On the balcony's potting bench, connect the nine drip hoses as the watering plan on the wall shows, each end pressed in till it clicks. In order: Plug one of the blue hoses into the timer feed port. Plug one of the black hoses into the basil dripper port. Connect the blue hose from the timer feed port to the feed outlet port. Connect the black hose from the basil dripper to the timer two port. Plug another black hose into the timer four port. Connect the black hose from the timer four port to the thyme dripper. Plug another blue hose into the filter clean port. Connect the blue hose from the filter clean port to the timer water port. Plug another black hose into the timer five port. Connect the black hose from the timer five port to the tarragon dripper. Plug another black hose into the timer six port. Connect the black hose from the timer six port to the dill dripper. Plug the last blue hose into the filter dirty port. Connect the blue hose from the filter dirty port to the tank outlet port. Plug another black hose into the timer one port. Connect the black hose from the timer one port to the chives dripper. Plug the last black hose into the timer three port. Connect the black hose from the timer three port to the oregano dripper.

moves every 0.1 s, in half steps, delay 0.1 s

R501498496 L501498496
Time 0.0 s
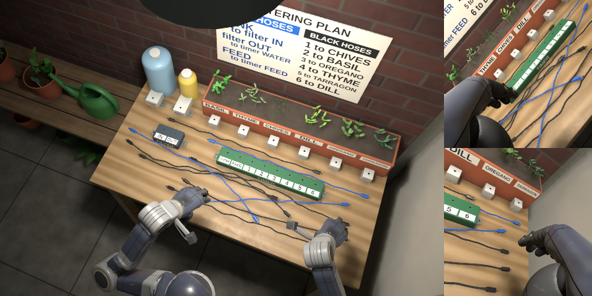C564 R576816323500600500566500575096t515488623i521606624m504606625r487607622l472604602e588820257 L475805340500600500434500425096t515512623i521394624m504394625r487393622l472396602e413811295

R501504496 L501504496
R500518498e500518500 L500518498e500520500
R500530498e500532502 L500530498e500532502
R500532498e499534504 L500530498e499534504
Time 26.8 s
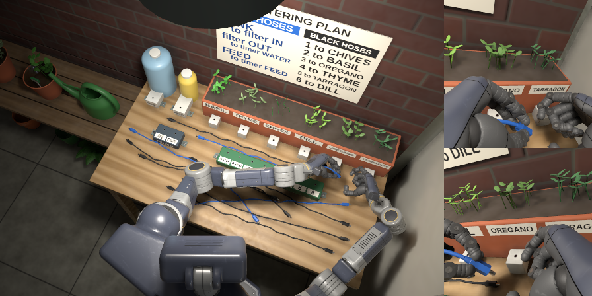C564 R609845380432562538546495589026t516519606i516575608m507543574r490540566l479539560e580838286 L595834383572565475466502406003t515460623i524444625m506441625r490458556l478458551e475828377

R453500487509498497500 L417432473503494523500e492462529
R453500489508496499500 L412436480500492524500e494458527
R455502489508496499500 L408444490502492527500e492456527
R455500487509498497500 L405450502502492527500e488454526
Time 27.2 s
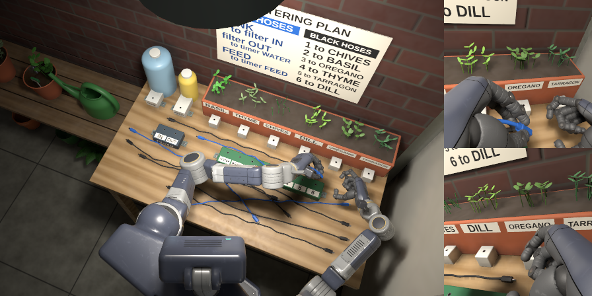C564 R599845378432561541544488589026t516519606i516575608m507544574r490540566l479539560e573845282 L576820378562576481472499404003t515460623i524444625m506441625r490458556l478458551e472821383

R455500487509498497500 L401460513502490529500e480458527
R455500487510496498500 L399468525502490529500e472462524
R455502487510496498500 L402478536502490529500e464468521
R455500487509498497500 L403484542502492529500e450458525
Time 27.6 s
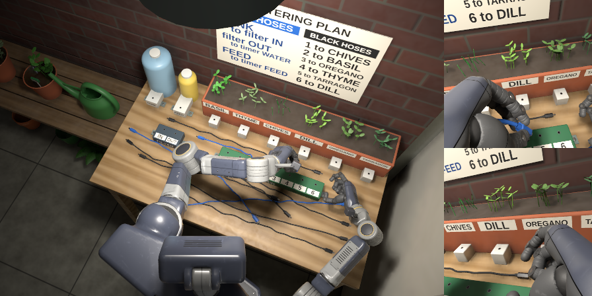C564 R590846375433559545542481589026t516519606i516575608m507544574r490540566l479539560e565851277 L554813382546588486480495402003t515460623i524444625m506441625r490458556l478458551e467812389

R455500487509498497500 L402486544502492527500e427434529
R455500487510498498500 L404488544502490527500e417418526
R453500487510496498500 L406494546502490527500e408416516
R455502487509496497500 L408504547502490527500e408416504
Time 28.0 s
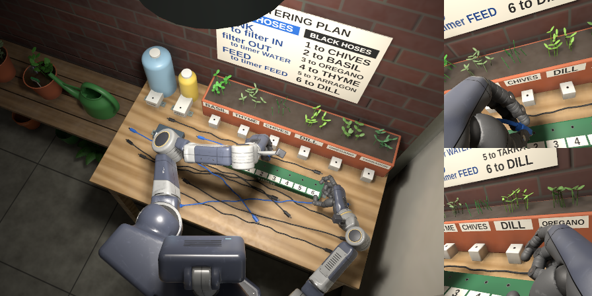C564 R580846372433557548540473588026t516519606i516575608m507543574r490540566l479539560e558855272 L532811392528595490488493401003t515460623i524444625m506441625r490458556l478458551e452799394

R457502487509498497500 L417524550502492525500e412424493
R457500487508498499500 L431546554503494521500e425456487
R455500487508498499500e485504490 L454570552502496512500e448504486
R455502487510496498500e471508477 L477586545501498506500e469536489
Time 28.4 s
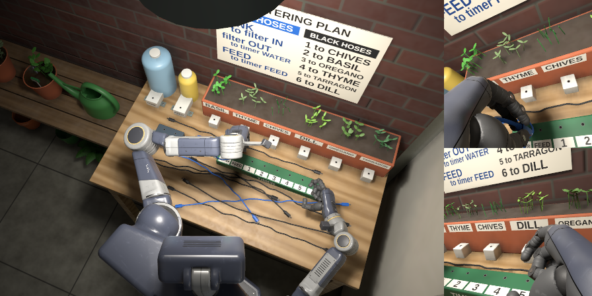C564 R570846370433555550538467587026t516519606i516575608m507544574r490540566l479539560e551857267 L515819403512599492495493400003t515460623i524444625m506441625r490458556l478458551e433784393

R460502486510498498500 L492594539e485548492
R462500486509498497500 L499594532e493560491
R463500488509498497500 L501588522e498560490
R469500489506498499500 L500578514
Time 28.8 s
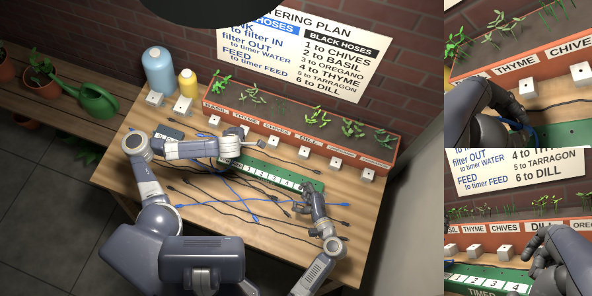C564 R561846367434553553535460585026t516519606i516575608m507544574r490540566l479539560e544859262 L513840412511599492495493400003t515460623i524444625m506441625r490458556l478458551e428795391

R477500490504498499500 L501564506
R483500493504498499500 L500548500
L500526498
hold
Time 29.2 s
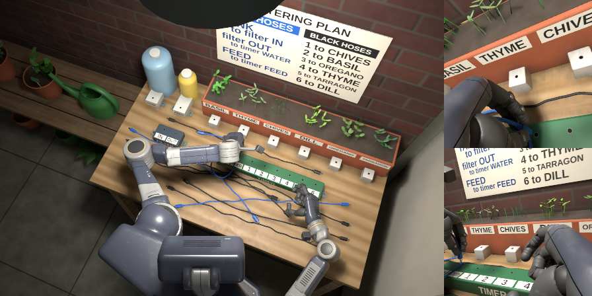C564 R556847366434552554534457584026t516519606i516575608m507543574r490540566l479539560e540859259 L513853414511599492495493400003t515460623i524444625m506441625r490458556l478458551e427804388

hold
hold
hold
hold
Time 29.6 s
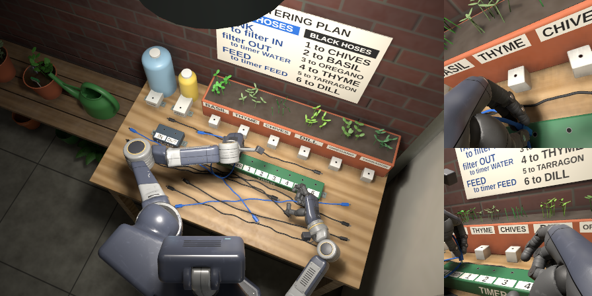C564 R556847366434552554534457584026t516519606i516575608m507544574r490540566l479539560e540860259 L513854414511599493495493400003t515460623i524444625m506441625r490458556l478458551e427804388

R501500496 L502498498
hold
hold
hold
L501500494504498501500
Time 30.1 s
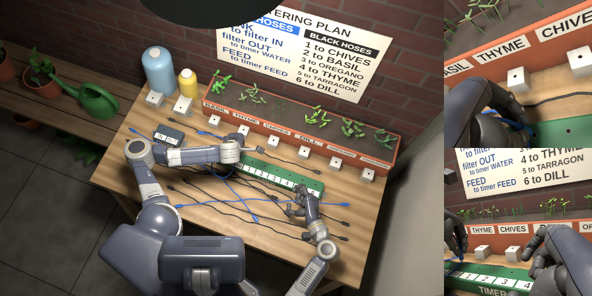C564 R557847366434552554534457584026t516519606i516575608m507543574r490540566l479539560e540860258 L513854414511599493495493400003t515460623i524444625m506441625r490458556l478458551e427804388

L501504494508498501500
L501508494510500502500
L501508494510500500500
L499510494506500499500e502500500
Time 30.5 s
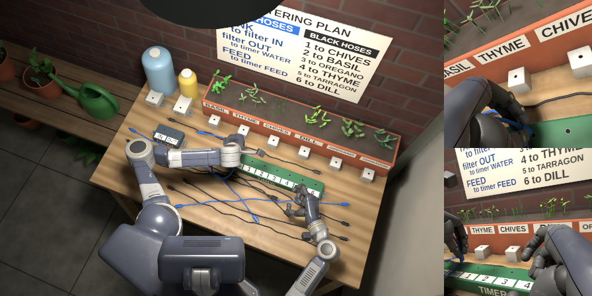C564 R557847366433552554534457584026t516519606i516575608m507543574r490540566l479539560e540860258 L513855413510599499496499400003t515460623i524444625m506441625r490458556l478458551e428805388

L499512496504500501500
L498512498
L500512498
hold
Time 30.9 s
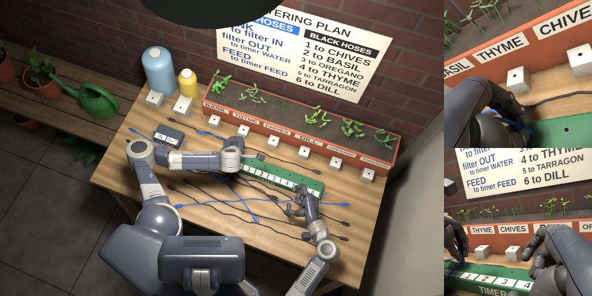C564 R557847366433552554534457584026t516519606i516575608m507544574r490540566l479539560e540860259 L513857413510599501496502400003t515460623i524443625m506441625r490458556l478458551e428805388

L499506496
hold
hold
Lt503477490i498512496m500513494r500499500l500501501
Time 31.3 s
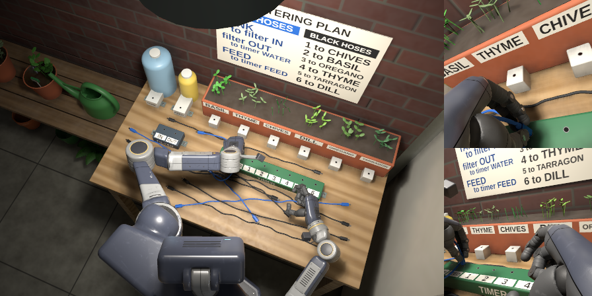C564 R557847366434552554534457584026t516519606i516575608m507543574r490540566l479539560e540860259 L513857413510599502496502400002t515459623i524443625m506441625r490458556l478458551e428806388

L501506496502500502500t505470484i497516493m499517491
L501506494504500503500t505469484m499518491
L501504494504500501500
L501502496504500501500t504483490i496512495m502507496l501499500
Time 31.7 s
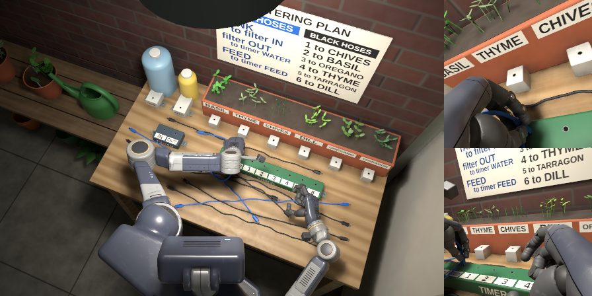C564 R557847366434552554534457584026t516519606i516575608m507543574r490540566l479539560e540860259 L513858413509600503496503400000t515448619i524447624m503450621r490457556l478459551e429806388

L498500498506500501500t503490495i497509497m502501501
L498502498506498501500t502495498i498507498m502498502l501500500
L498504498504498503500t501499500i498507498m501497502r500501501l500501501
L499512496502500502500t500503502i498505499m501495503r500501502l500501502
